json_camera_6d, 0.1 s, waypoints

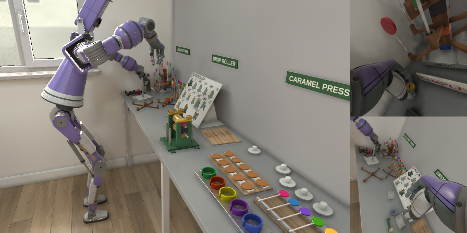R -106 -304 1382, -1 94 35, 50 -30 81, 35, tips 15 22 124, 23 71 125, 6 72 125, -10 40 66. L -262 -255 2324, -1 94 35, -34 32 -88, 22, tips 15 -28 125, 24 -65 126, 6 -65 126, -10 -40 66. Base. Camera 592, 1 -94 -35
{"right": {"position": [-0.106, -0.304, 1.382], "rotation": [-0.864, -0.184, 0.468, 0.503, -0.297, 0.812], "gripper": 0.035, "thumb": [0.015, 0.022, 0.124], "index": [0.023, 0.071, 0.125], "middle": [0.006, 0.072, 0.125], "ring": [-0.010, 0.040, 0.066]}, "left": {"position": [-0.262, -0.255, 2.324], "rotation": [0.939, 0.126, -0.319, -0.343, 0.324, -0.882], "gripper": 0.022, "thumb": [0.015, -0.028, 0.125], "index": [0.024, -0.065, 0.126], "middle": [0.006, -0.065, 0.126], "ring": [-0.010, -0.040, 0.066]}, "base": [0.000, 0.000, 0.000]}

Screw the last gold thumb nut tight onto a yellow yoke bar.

{"right": {"position": [-0.106, -0.304, 1.383], "rotation": [-0.861, -0.185, 0.473, 0.508, -0.296, 0.809], "gripper": 0.034, "thumb": [0.015, 0.022, 0.124], "index": [0.023, 0.072, 0.126], "middle": [0.006, 0.073, 0.125], "ring": [-0.010, 0.040, 0.066]}, "left": {"position": [-0.262, -0.255, 2.325], "rotation": [0.939, 0.118, -0.322, -0.343, 0.324, -0.882], "gripper": 0.004, "thumb": [0.016, -0.046, 0.119], "index": [0.023, -0.058, 0.123], "middle": [0.006, -0.058, 0.122], "ring": [-0.010, -0.040, 0.064]}, "base": [0.000, 0.000, 0.000]}
